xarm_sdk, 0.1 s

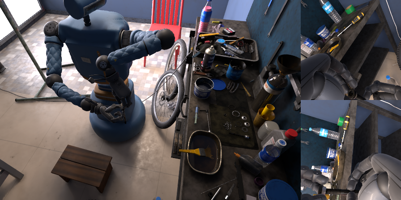R 502 311 85, -42 88 22, 77 47 -43, 0, tips 17 36 108, 24 52 109, 6 45 63, -14 43 56. L 504 304 144, 0 0 -100, -49 -87 0, 22, tips 16 -27 123, 25 -65 124, 6 -65 124, -13 -42 59. Camera 1057 563 876, -63 -13 -76, -20 98 0
right.set_servo_cartesian([501.7, 311.1, 84.7, -63.2, -61.5, 1.4])
right.set_gripper_position(0)
right.move_thumb(17.2, 36.0, 107.6)
right.move_index(24.4, 52.0, 108.7)
right.move_middle(5.6, 45.0, 63.4)
right.move_ring(-13.6, 43.1, 56.4)
left.set_servo_cartesian([503.8, 304.1, 143.7, 179.8, 0.1, -29.5])
left.set_gripper_position(192)
left.move_thumb(16.3, -26.9, 123.2)
left.move_index(25.1, -64.9, 124.4)
left.move_middle(5.6, -65.2, 124.4)
left.move_ring(-13.4, -42.1, 59.0)

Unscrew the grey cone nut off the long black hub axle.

right.set_servo_cartesian([502.0, 311.1, 84.7, -63.2, -61.5, 1.4])
right.move_thumb(23.2, 52.0, 100.7)
right.move_index(23.4, 33.3, 90.7)
right.move_ring(-13.5, 43.1, 56.4)
left.set_servo_cartesian([503.5, 303.9, 144.1, 179.8, 0.1, -56.2])
left.set_gripper_position(209)
left.move_thumb(16.4, -26.0, 123.2)
left.move_index(24.9, -66.6, 124.4)
left.move_middle(5.6, -67.0, 124.4)
left.move_ring(-13.5, -41.2, 63.8)
